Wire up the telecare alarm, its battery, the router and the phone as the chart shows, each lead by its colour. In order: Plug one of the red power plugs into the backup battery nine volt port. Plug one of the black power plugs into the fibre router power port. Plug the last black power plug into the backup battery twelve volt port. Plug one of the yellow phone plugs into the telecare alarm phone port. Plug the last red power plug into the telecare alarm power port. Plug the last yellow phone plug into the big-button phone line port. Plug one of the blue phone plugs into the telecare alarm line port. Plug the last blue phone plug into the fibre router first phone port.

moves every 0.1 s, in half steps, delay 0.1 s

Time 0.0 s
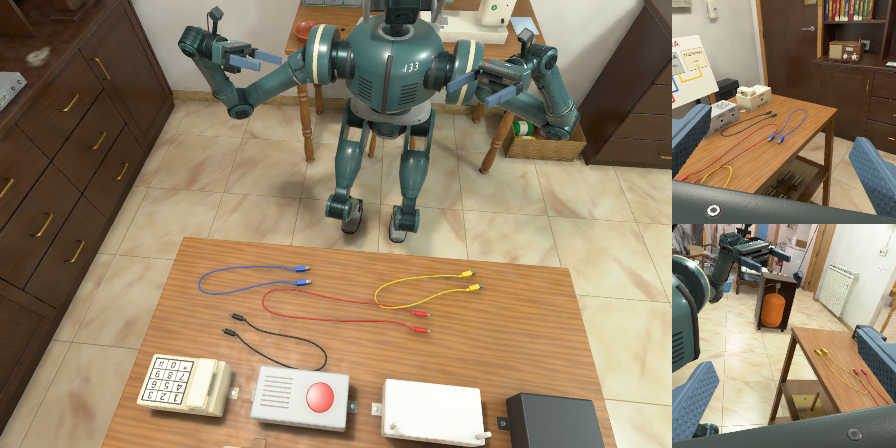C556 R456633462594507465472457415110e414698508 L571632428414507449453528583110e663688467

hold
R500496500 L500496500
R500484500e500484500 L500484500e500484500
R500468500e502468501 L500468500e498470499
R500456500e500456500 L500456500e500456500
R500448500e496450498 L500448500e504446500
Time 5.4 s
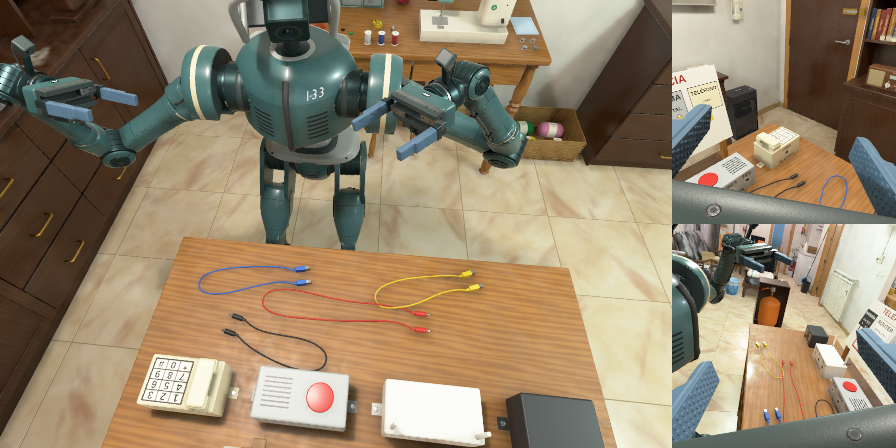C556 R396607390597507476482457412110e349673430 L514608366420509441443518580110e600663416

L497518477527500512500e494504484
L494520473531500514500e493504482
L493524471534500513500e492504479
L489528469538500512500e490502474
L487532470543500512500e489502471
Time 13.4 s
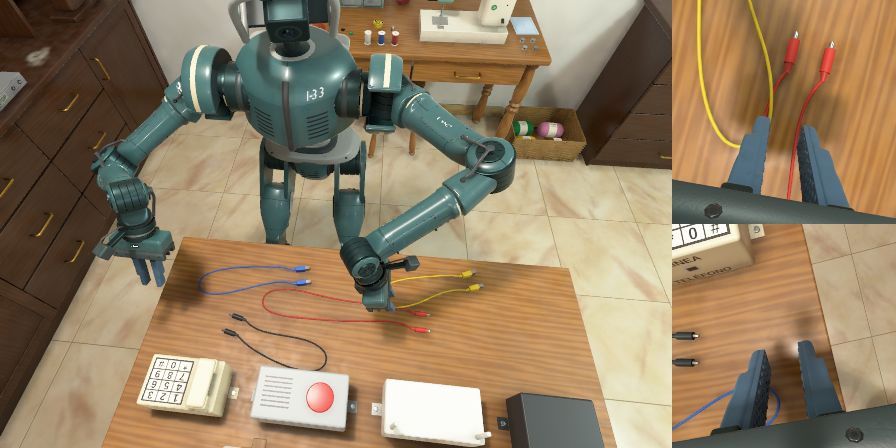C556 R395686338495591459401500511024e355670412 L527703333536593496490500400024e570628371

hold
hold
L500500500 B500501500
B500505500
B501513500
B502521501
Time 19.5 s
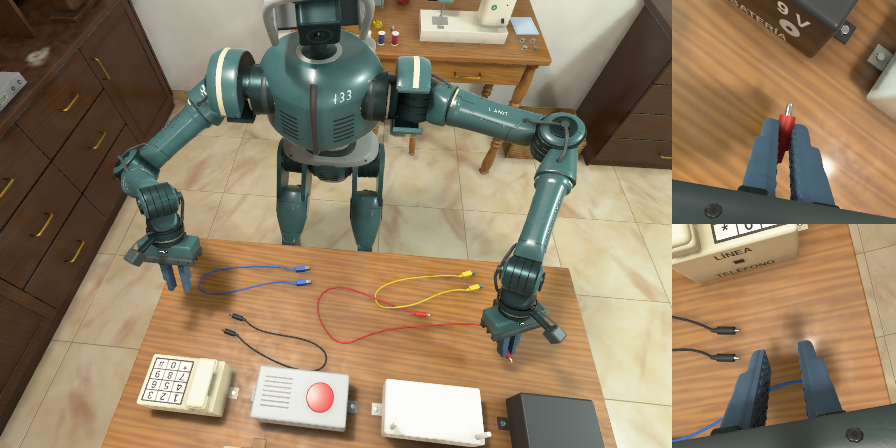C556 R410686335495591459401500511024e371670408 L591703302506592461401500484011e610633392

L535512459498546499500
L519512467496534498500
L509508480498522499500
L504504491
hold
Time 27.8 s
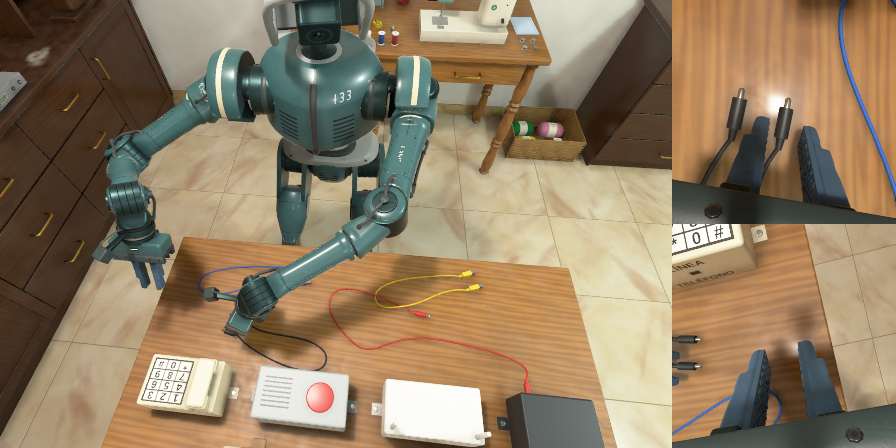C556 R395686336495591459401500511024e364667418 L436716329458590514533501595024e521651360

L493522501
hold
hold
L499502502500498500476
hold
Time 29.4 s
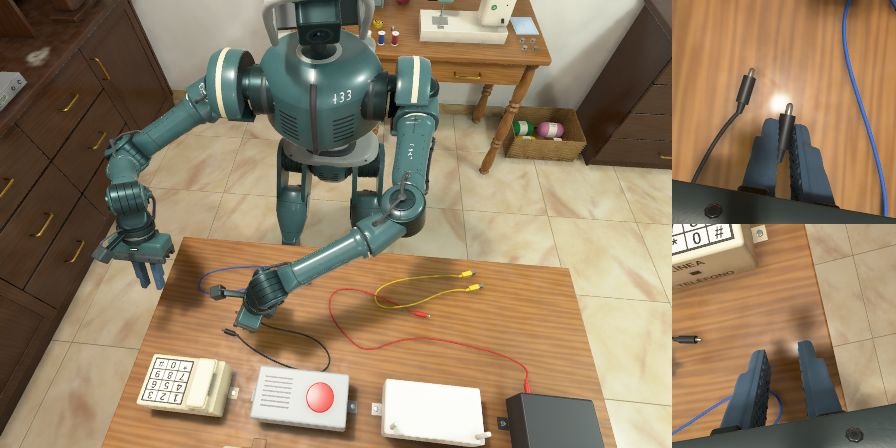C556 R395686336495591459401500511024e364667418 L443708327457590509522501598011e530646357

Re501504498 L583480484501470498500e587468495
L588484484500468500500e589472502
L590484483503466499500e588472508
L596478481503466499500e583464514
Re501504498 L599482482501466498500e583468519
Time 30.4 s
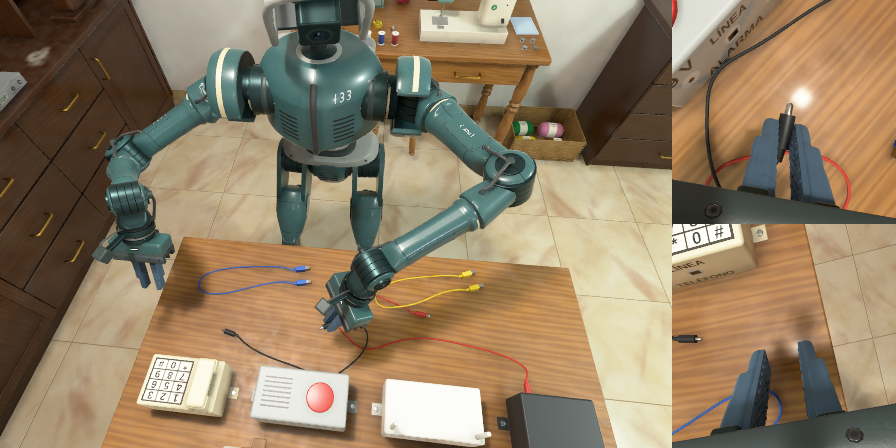C556 R395686336495591459401500511024e364667418 L495698317461590482458500591011e577629364

L602504481500464500500e561492540
L602506481500464500500e553492538
L602506481501464498500
L604506482501464498500
L604508482501462498500
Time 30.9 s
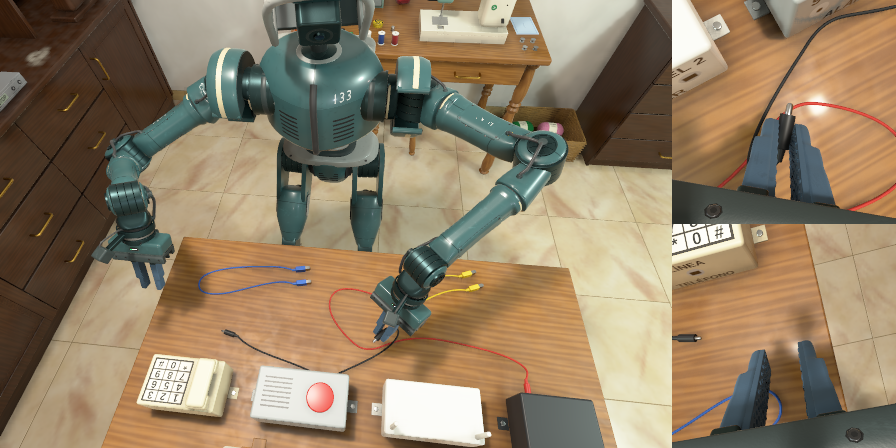C556 R395686336495591459401500511024e364667418 L526700311471590469427500569011e596628376

L604506482501462498500
L602506481501464498500
L596508481500464500500
L586510479502464501500e517502521
L568510475503464499500e504496506
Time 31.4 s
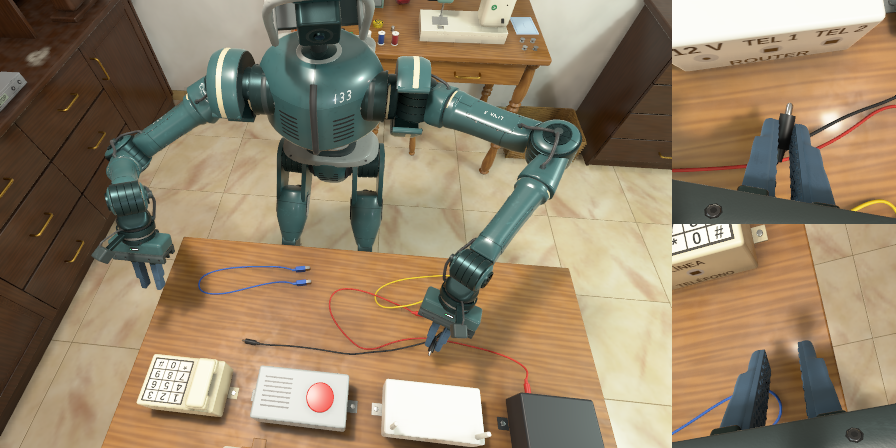C556 R395686336495591459401500511024e364667418 L551702307482591462409500542011e604630384

L550510471501464498500e494498493
L534512473501468498500
L523510477500472500500
L514506482500480500500
L509504489500488500500
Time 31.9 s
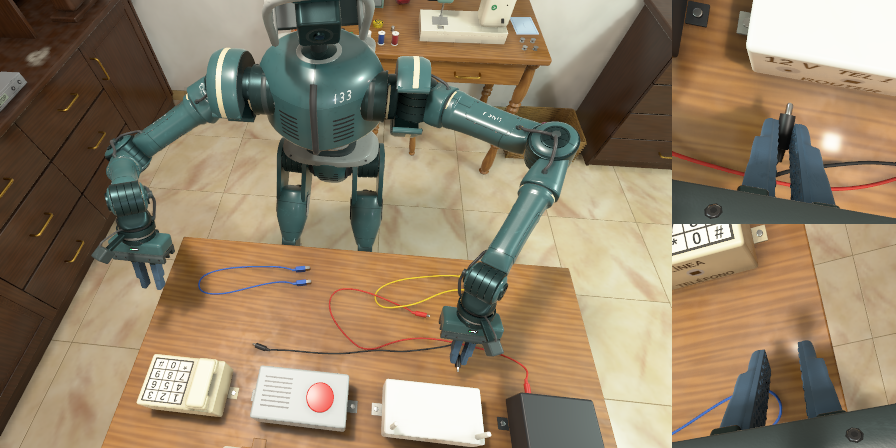C556 R395686336495591459401500511024e364667418 L562704299495591459401500513011e602630382

hold
hold
hold
L500506496498500499500
L498512490496498498500
L497520488494498499500
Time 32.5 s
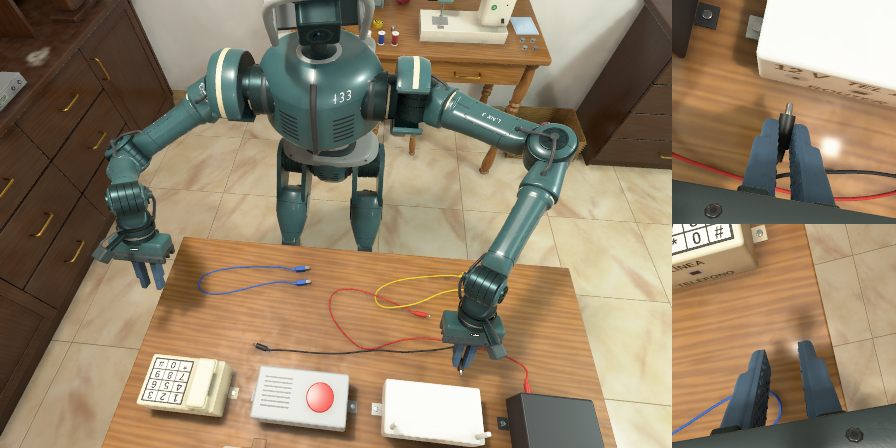C556 R395686336495591459401500511024e364667418 L563706298496591459401500510011e601631381

L495524482494498499500
L497520477496498500500
L496512474
L498506480497500501500
L497502486
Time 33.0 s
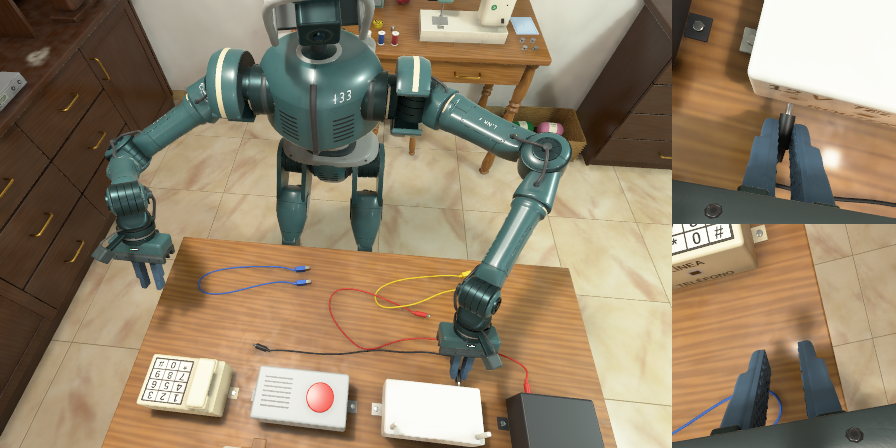C556 R395686336495591459401500511024e364667418 L562710293497589455400501509011e599633378

L500500489
hold
hold
L501500487
L501498483
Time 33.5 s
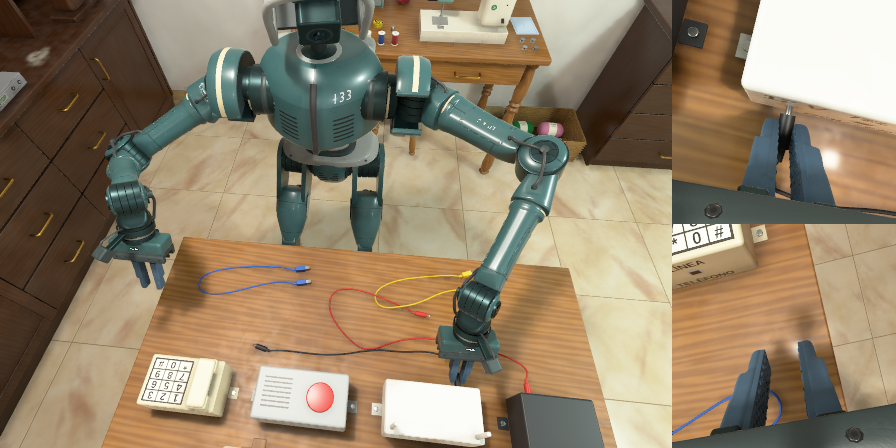C556 R395686336495591459401500511024e364667418 L561710292496589455400500509011e598633377

L499498478498500499500
L499498473
hold
hold
L501498487
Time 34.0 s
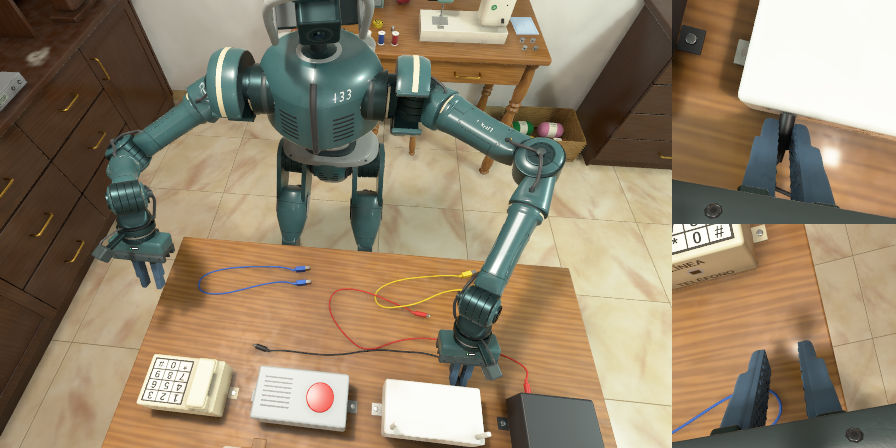C556 R395686337495591459401500511024e364667418 L561710290497590457400501509011e596634376

L501498494
L502498496
L501498498
L501498498
hold
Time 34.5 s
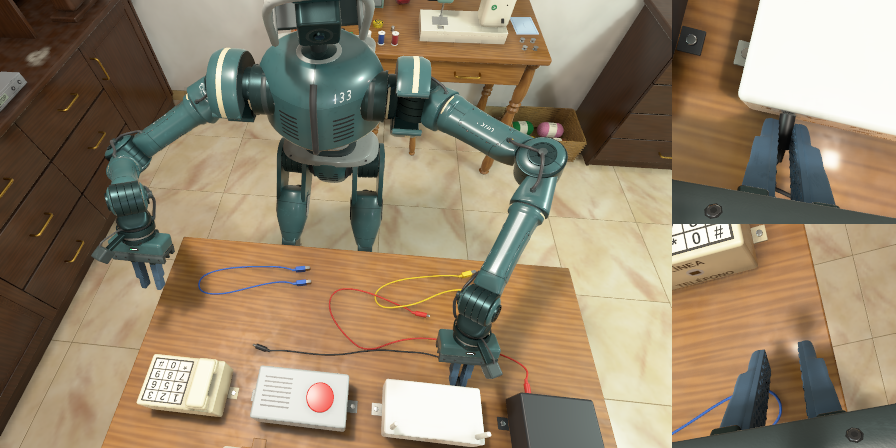C556 R395686336495591459401500511024e364667418 L561710290496589455400501509011e597634376

hold
L501498498498500499513
hold
hold
hold
R506500501 L500496504
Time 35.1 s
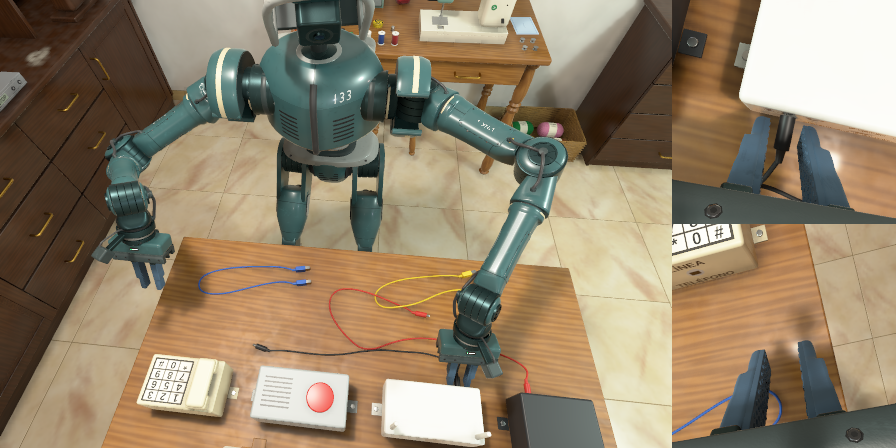C556 R395686336495591459401500511024e364667418 L561710290497589454400501509024e597634376

R516500498 L501486512
R537500496 L497472521502502501500e514480517
R560500493 L486458531502508501500
R580500491 L468456538504520500500
R598500490e542506440 L446468540507534499500
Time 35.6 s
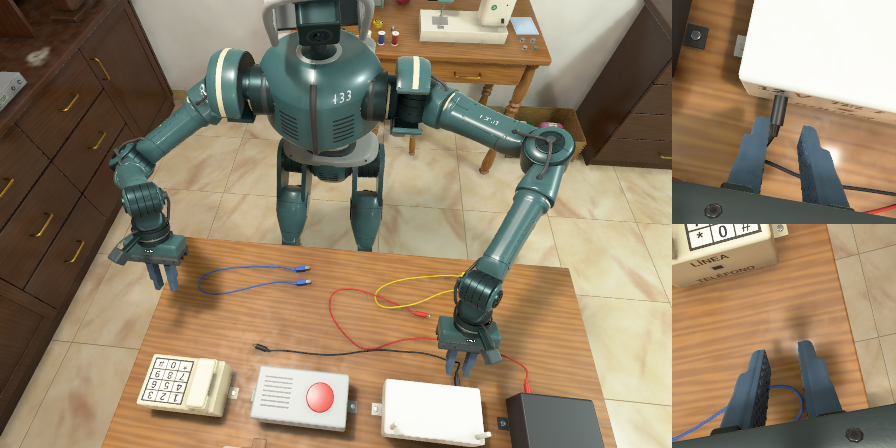C556 R405686335495591459401500511024e367669413 L559703296494589455401501514024e600630380

R600500491e539496441 L427482538508544497500
R588500493e532486446 L414492537509552495500
R566502494e525482458 L408496536511558496500
R544500495e516486474 L401496537511560496500
R523500497e508490486 L396498538510562493500
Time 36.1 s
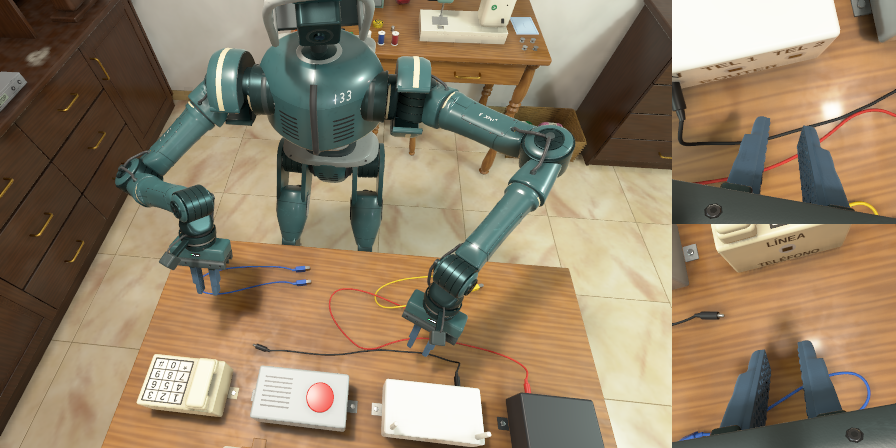C556 R428686333495591459401499511024e377667397 L534699307479593471421501562024e596627376

R509500500 L396500533508564492500
L395502520508566492500
L395506506506566492500
L397510496504564491500
L402512490504562491500
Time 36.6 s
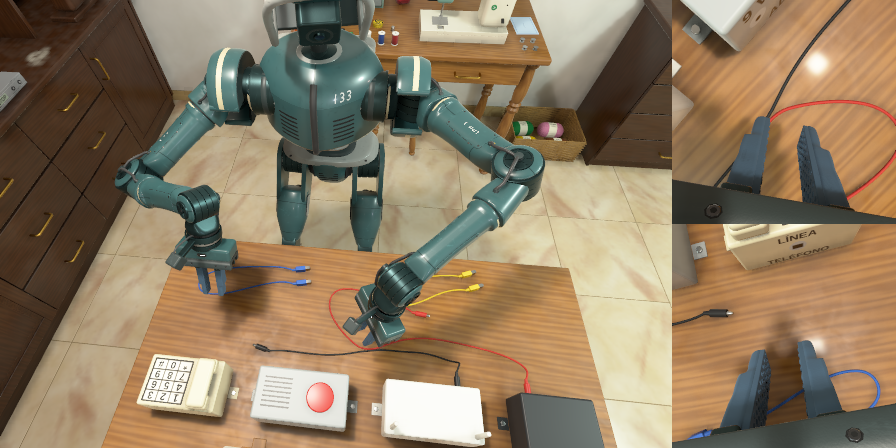C556 R430686332495591459401499511024e378666396 L506700312475597492472501596024e575629363

L408512486502558490500
L414512487500554491500
L422510488500548491500
L429508487499544493500
L444506489498536495500
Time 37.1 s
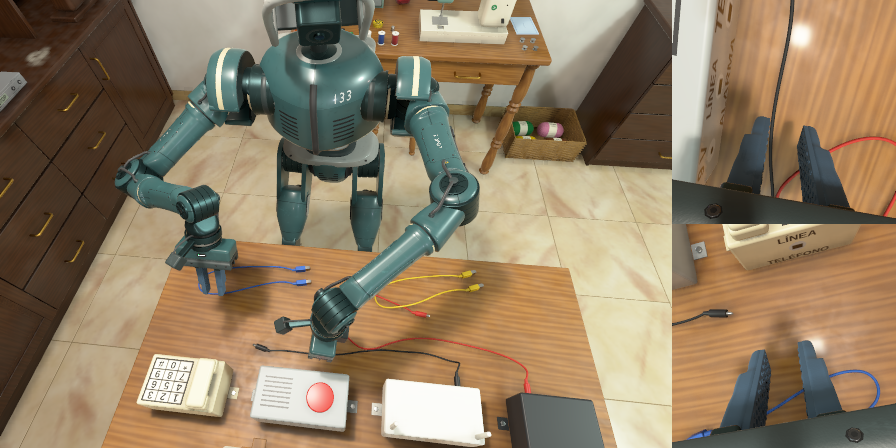C556 R430686332495591459401499511024e378666396 L483703309483598504521499598024e547635356

L462506492497524497500
L480504496496514498500
L492502499
L499500497500500500500
hold
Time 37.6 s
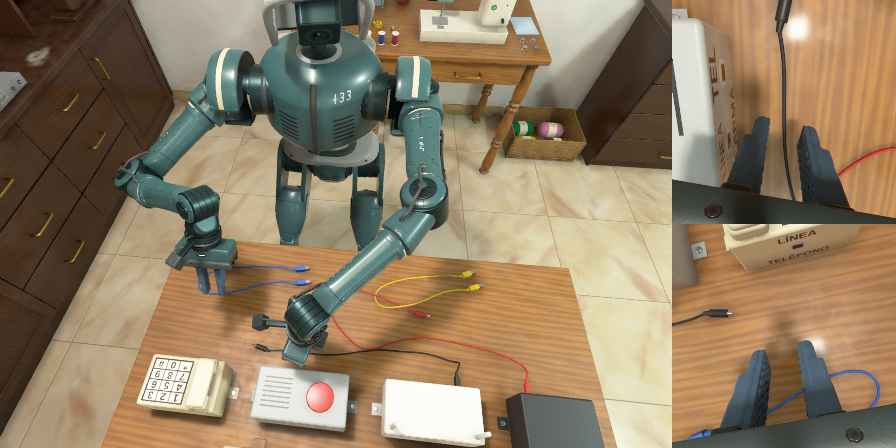C556 R430686332495591459401500511024e378666396 L477704307485599505533500594024e539637356

hold
B500498500
B500492500
B500484501
B500476501
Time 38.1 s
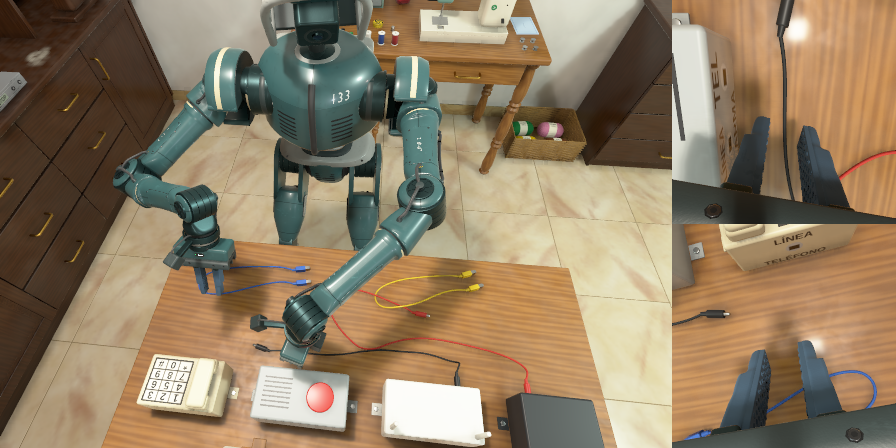C556 R427686333495591459401499511024e374666397 L474704308485599505532500595024e536637356

B500472501
B500471501
B500473501
B500477501
B500485501
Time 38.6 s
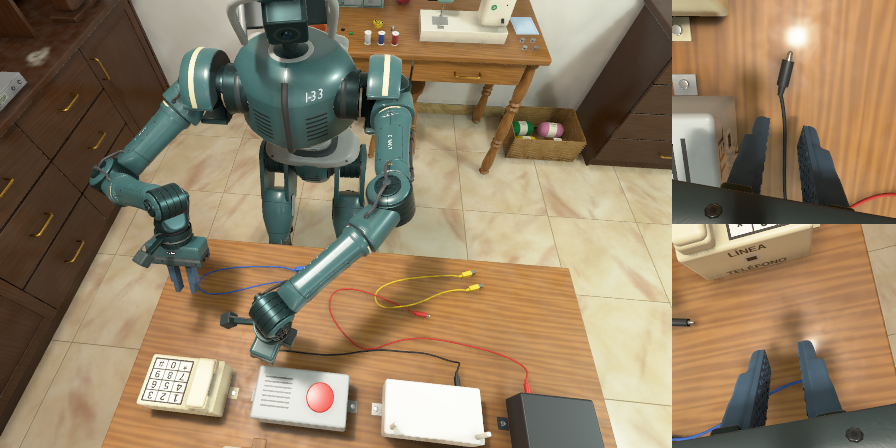C556 R413686334495591459401500510024e362666398 L461704309485599505532500595024e524637358

L502500501 B500494501
hold
hold
hold
hold
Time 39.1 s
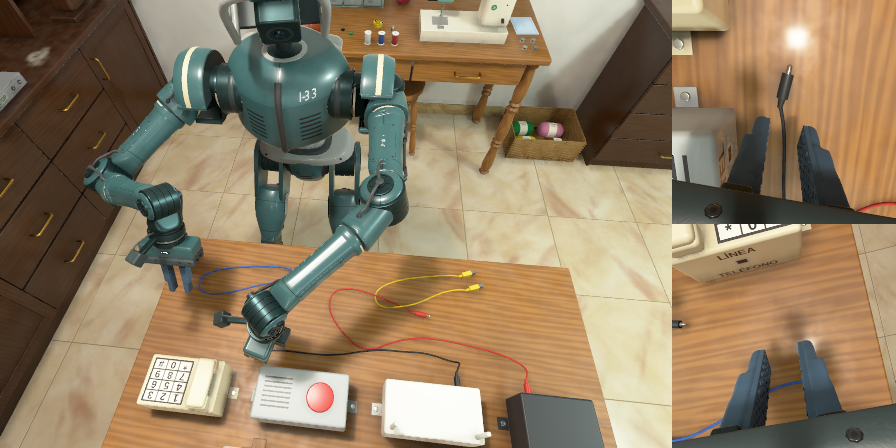C556 R411686334495591459401500510024e359666398 L459704310485599505532500595024e520637358

hold
L496510500
L488522501
L481536503500502500500
L477546503
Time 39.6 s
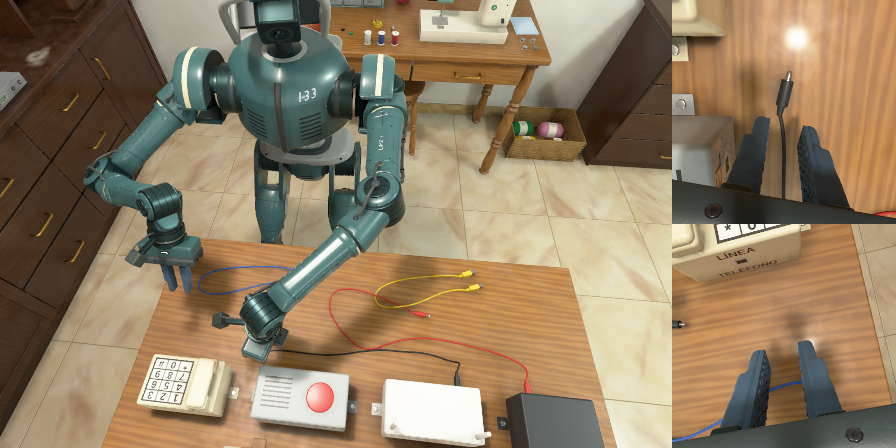C556 R411686334495591459401500510024e359666398 L456708310485599505533500595024e517640359

L479550504500502500500
L483546504
L488536501
L493524501
L496512500
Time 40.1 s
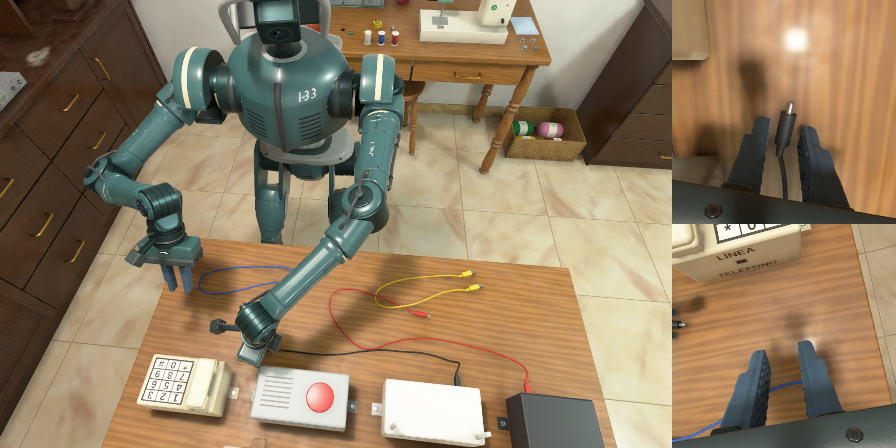C556 R411686334495591459401500510024e359666398 L452719311485599505533500594024e511646360

hold
hold
L500502500500500500476
hold
hold
hold
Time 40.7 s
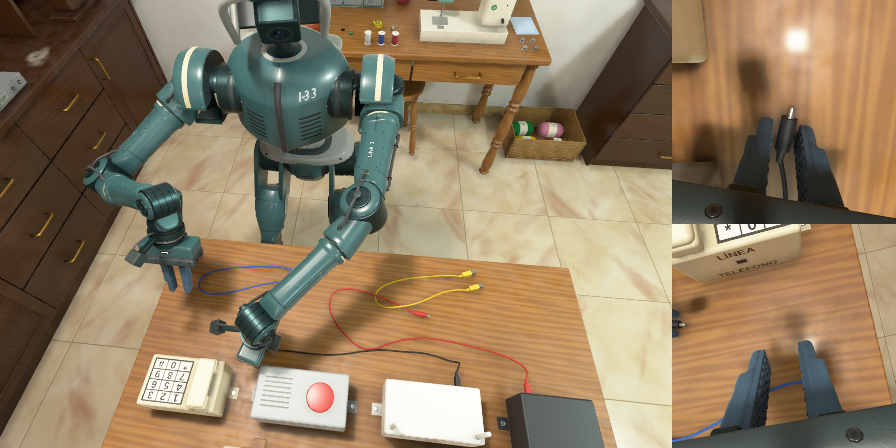C556 R411686334495591459401500510024e358666398 L452720311486599505533500594012e511647360

hold
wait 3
L499490502
L502476501
L515458500501494503500
L531448503501486503500
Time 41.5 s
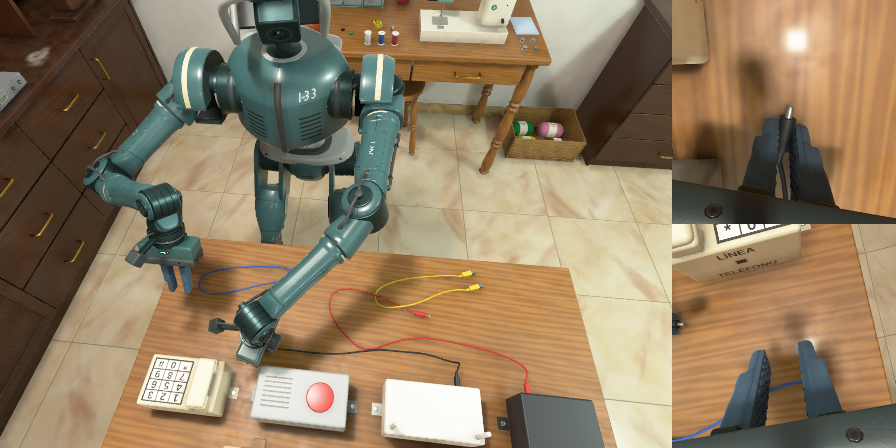C556 R411686334495591459401500510024e359666398 L452716311485599505533500594011e514644359

L552454505501478503500
L568468508502470505500
L580476511503466508500
L585480511501464507500
L588478508501462507500
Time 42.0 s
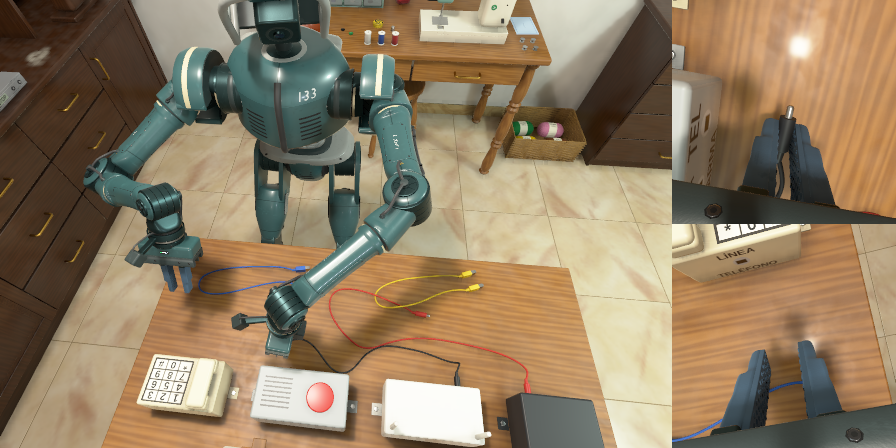C556 R411686334495591459401500510024e358666398 L470706313479598501508500600011e540636360

L593478508501460507500e599474532
L598478510499458506500
L604478511499456506500
L611480505499454508500
L616488500499452508500
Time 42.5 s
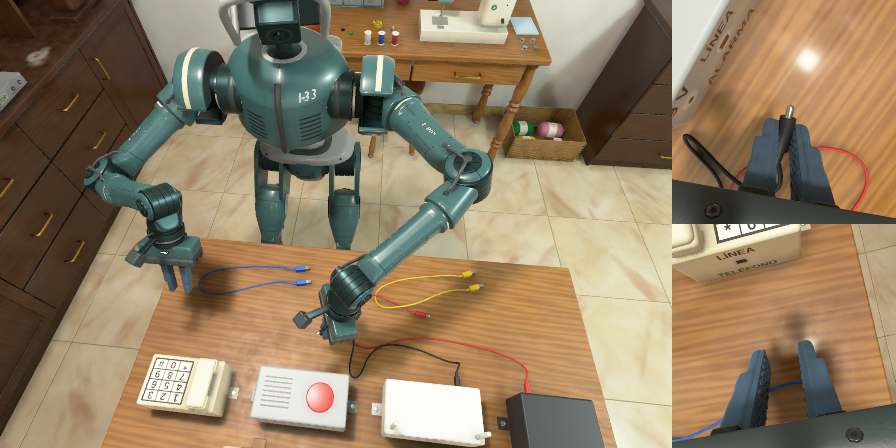C556 R411686334495591459401500510024e359667398 L497700315474596491468500595011e568631371

L614496493497450507500
L614504489495450507500
L613506486495452507500e556502557
L613508486493454506500
L609508484493454506500
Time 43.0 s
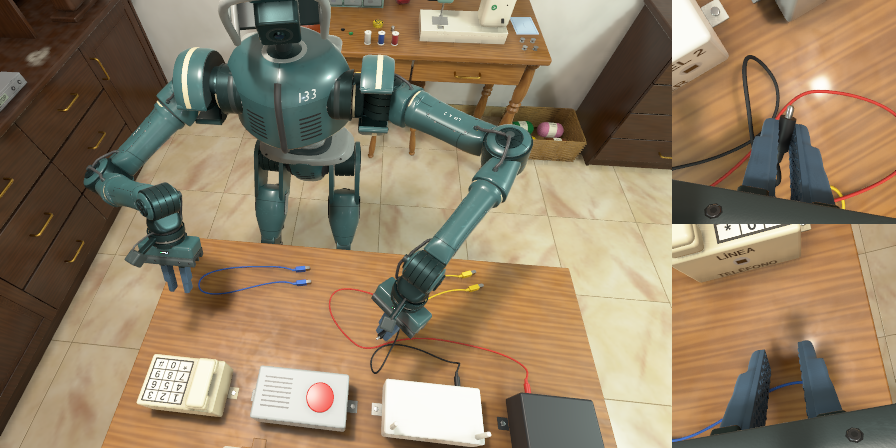C556 R411686334495591459401500510024e359666398 L525700313474594476431500573011e583632385

L607510486494454504500
L601508479492452503500
L592510475492450503500
L569514471492452503500
L547516468491456500500
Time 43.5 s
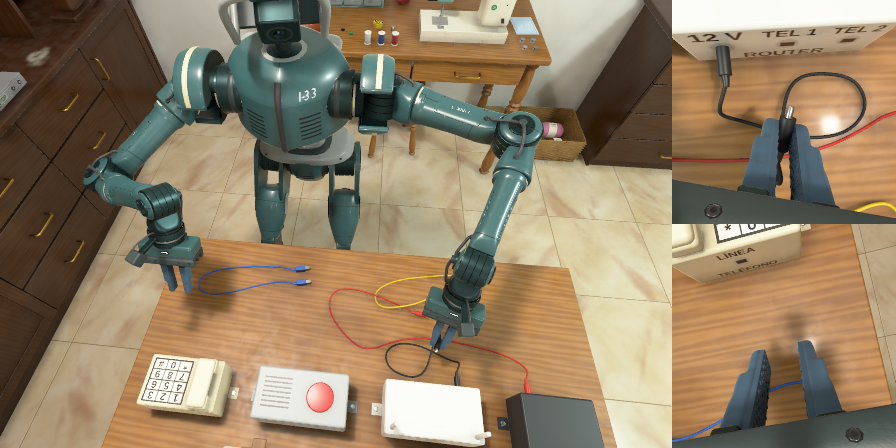C556 R411686334495591459401500510024e358666398 L556702306486590459405499531011e592635396

L526512474494468499500e492496488
L514506484496482500500
L505500493498492499500
hold
L498500499500500500500
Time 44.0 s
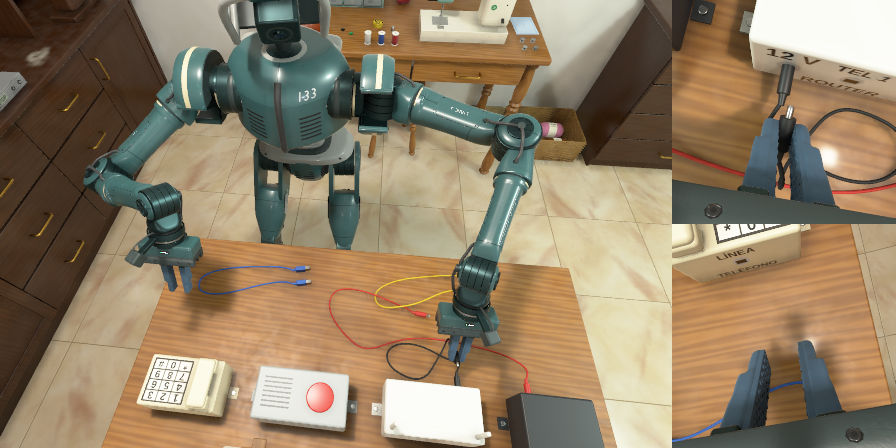C556 R411686334495591459401499510024e359666398 L561704302495588453401500510011e590634394

hold
B500501500
B500505500
B500513500
B501521500
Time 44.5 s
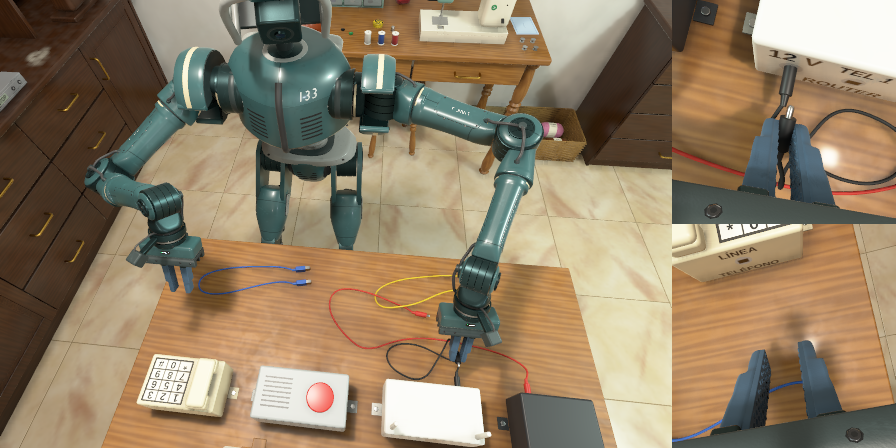C556 R413686334496591459401500510024e361666397 L563704301495588453401500510011e593634394

B501526500
B501526500
B501522500
B500514500
hold
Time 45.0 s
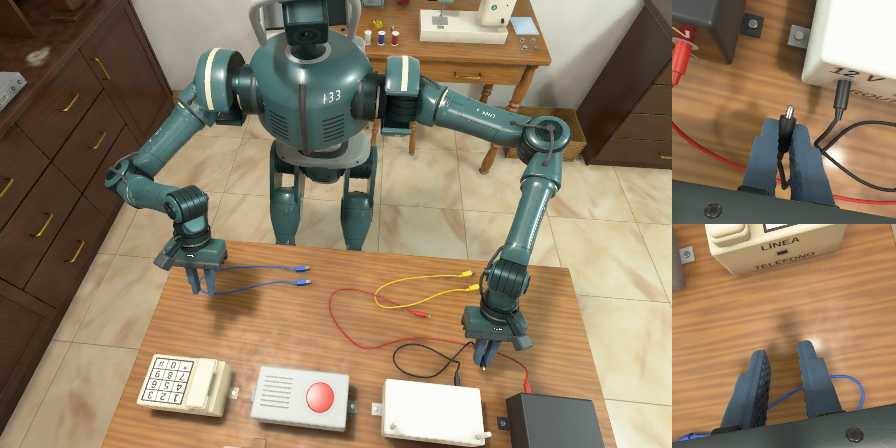C556 R425686332495591459401499510024e372666396 L575705300495588453401500510011e604634392

hold
B500500500
B501502500
B501504500
B500505500
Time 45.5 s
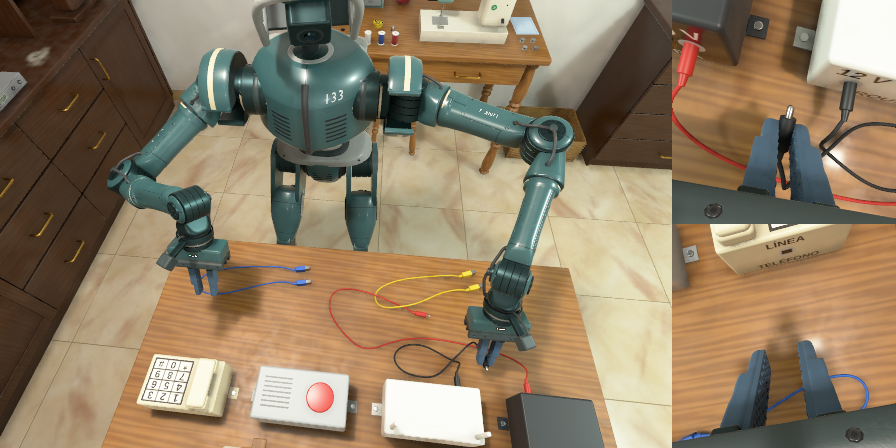C556 R426686332495591459401500510024e374666396 L576705299495588453401500510011e606634392

B500505500
B500506500
B500507500
B500507500
B500508500
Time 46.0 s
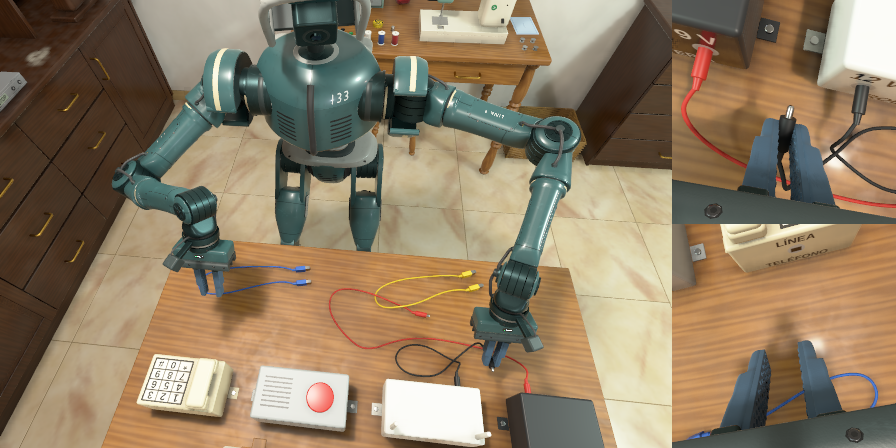C556 R429686332495591459401500510024e376666395 L579705299495588453401500510011e608634392

L500500500 B500509500
B501509500
B501509500
B500510500
B500510500
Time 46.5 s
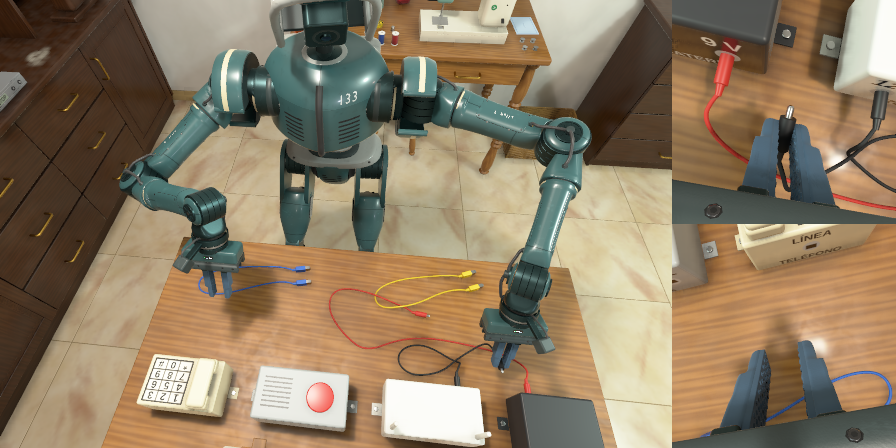C556 R434686331495591459401500510024e382666395 L584705298495588453401500510011e614634391

B500511500
B500511500
B500511500
B501510500
B501510500
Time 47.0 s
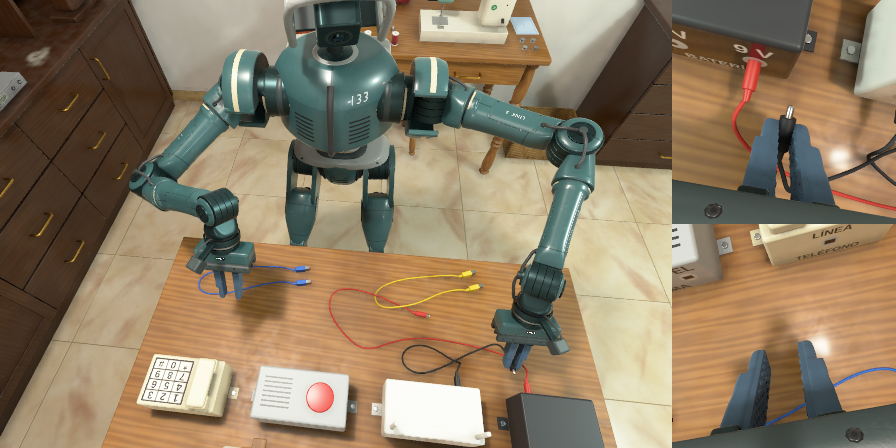C556 R440686330495591459401499510024e388666394 L590704298495588453401500510011e620634390

B500510500
B500510500
B500510500
B501509500
B501509500
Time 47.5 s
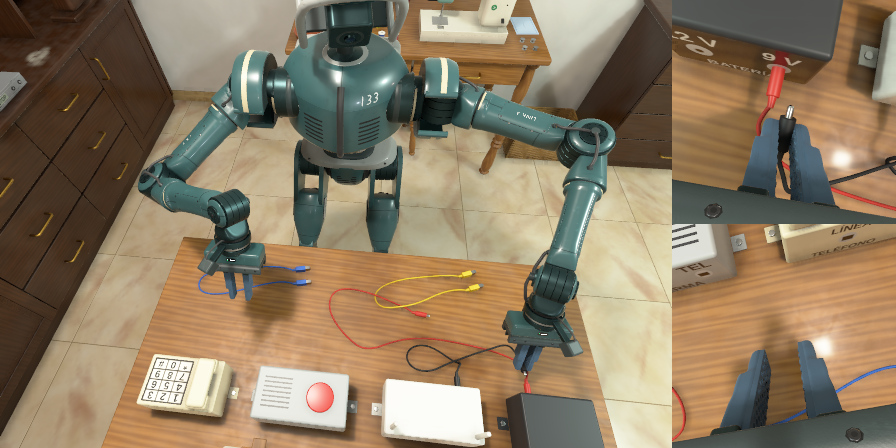C556 R445686330495591459401500510024e392666393 L595705297495588453401500510011e624634390

B500508500
B500508500
B500507500
B500506500
B500505500
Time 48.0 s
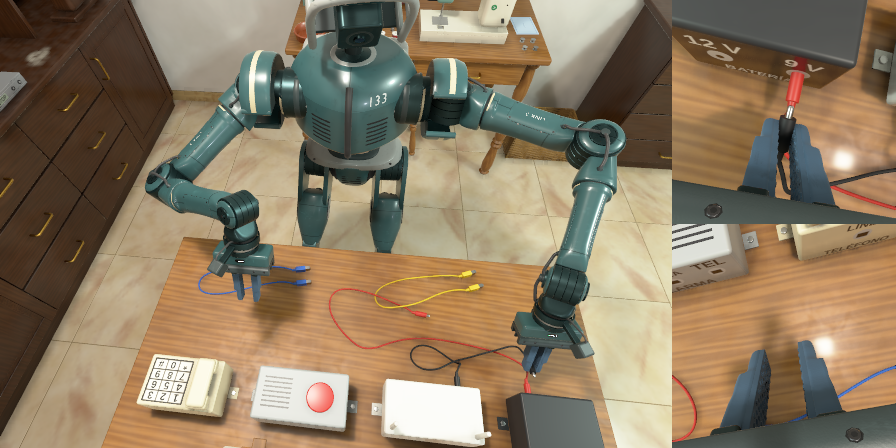C556 R450686329495591459401499510024e397666393 L600705296495588453401500510011e629634389

B500505500
B500504500
B500503500
hold
hold
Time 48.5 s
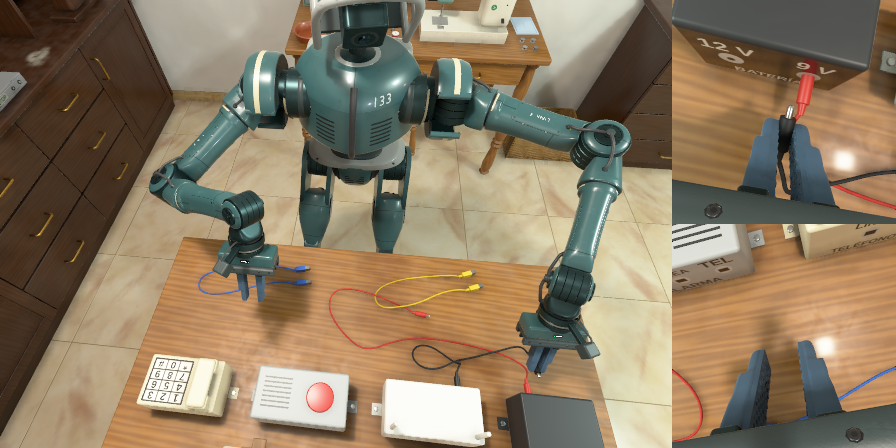C556 R452686329495591459401499510024e399666392 L602705296495588453401500510011e631634389

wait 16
L507502499
L517504496503500499500
L529506493504500500500
L537508490506500501500
L543508491506500501500
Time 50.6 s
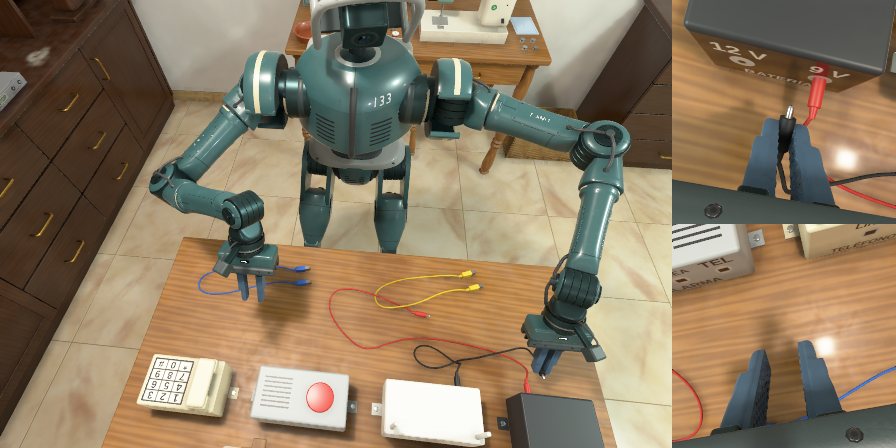C556 R452686329495591459401500510024e399666392 L605705295495589455401500510011e631635388

L542508490505500498500
L534508493505500498500
L521504496
L510502498
hold
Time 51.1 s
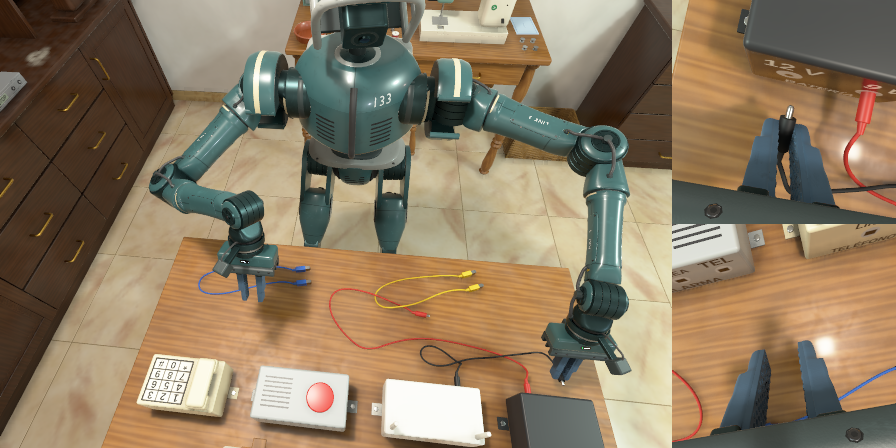C556 R452686329495591459401500510024e399666392 L615707293496591459401500510011e630636387

hold
hold
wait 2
L501500498503500499500
L499502497507500499500
L501508494513500499500
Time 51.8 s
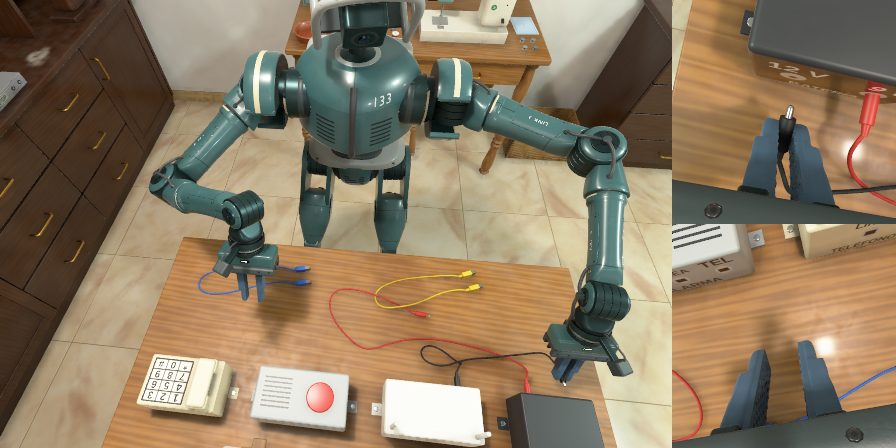C556 R452686329495591459401500510024e399666392 L615708293496592462401500510011e629636385

L502510490518498499500
L501512487523498497500
L499510487525500498500
L499510482520500498500
L498506480514500497500
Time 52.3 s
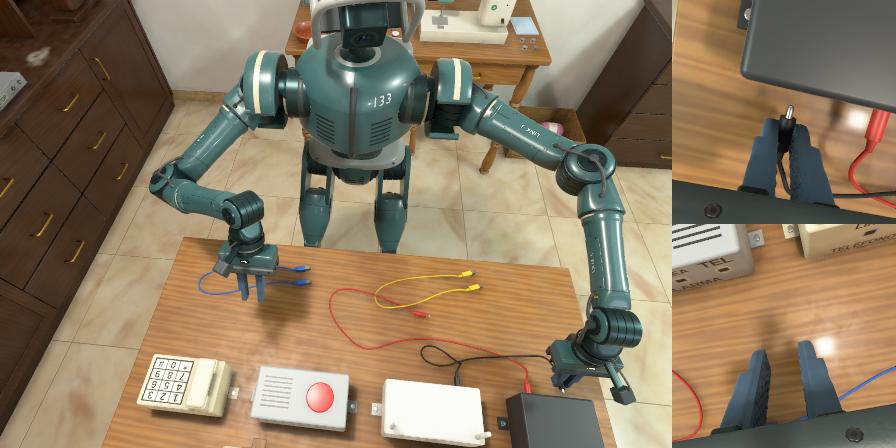C556 R452686329495591459401499510024e399666392 L615711289498598481400500509011e618638373

L497504481
L498500484
L499500488500500500500
hold
hold
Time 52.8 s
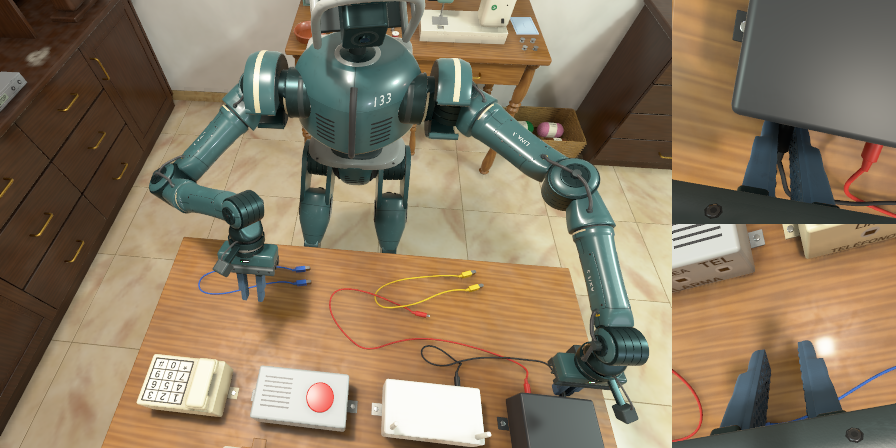C556 R452686329495591459401500510024e399666392 L615711287499599485400500509011e611640368

L499500488
L499500482
L497500477
L499500473
L499500478
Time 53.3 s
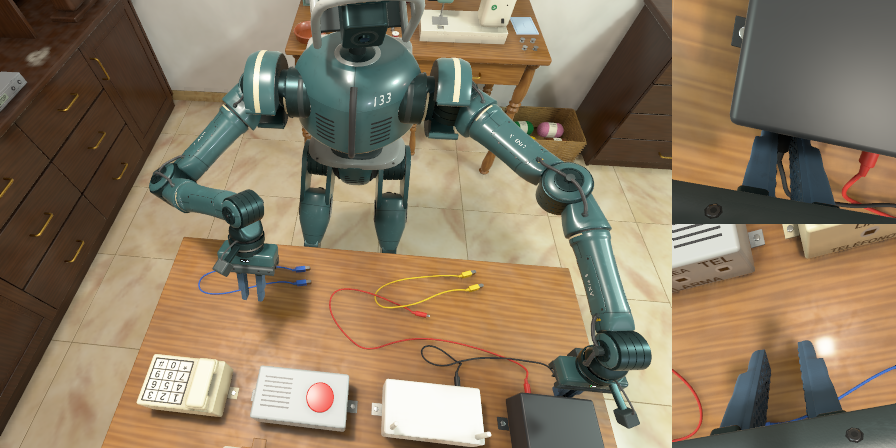C556 R452686329495591459401500510024e399666392 L615711285498599487400500509011e607641365

hold
L499500487
L499500493
L500500496
L499500497
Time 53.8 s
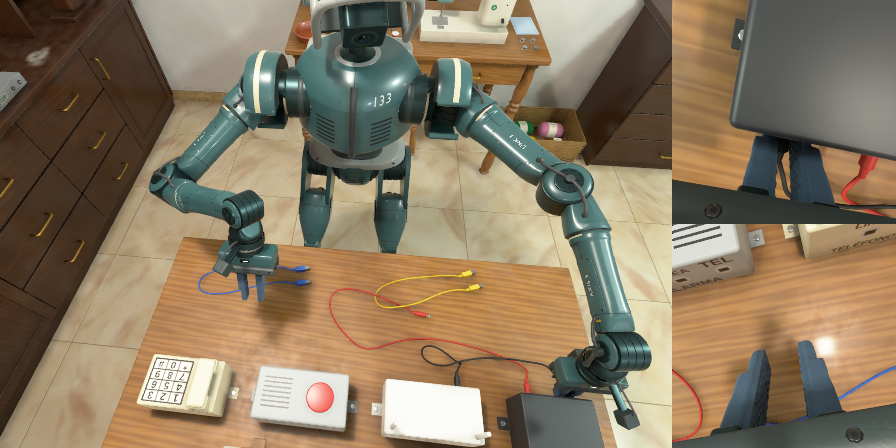C556 R452686329495591459401500510024e399666392 L615711285499599485400500509011e609641366

L499500497
hold
hold
L498500499497500501513
hold
hold
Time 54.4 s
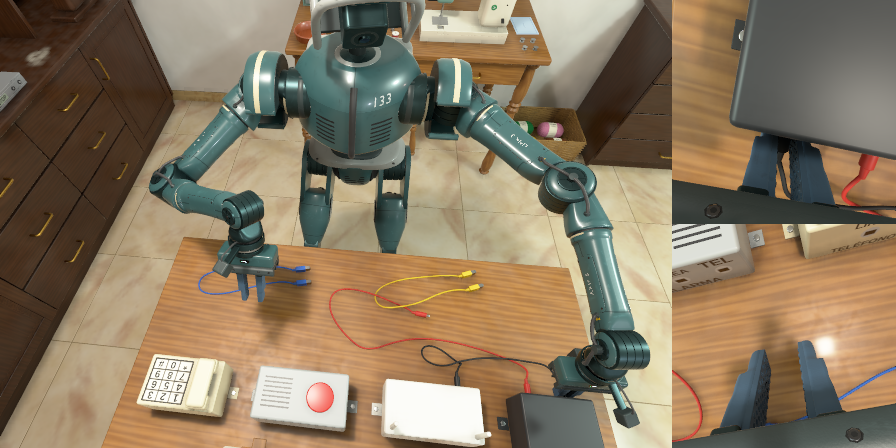C556 R452686329495591459401500510024e399666392 L615711285499599484400500509011e610640367

L503498499
L503494503
L501486507
L500474520500502500500
L498460534503506499500
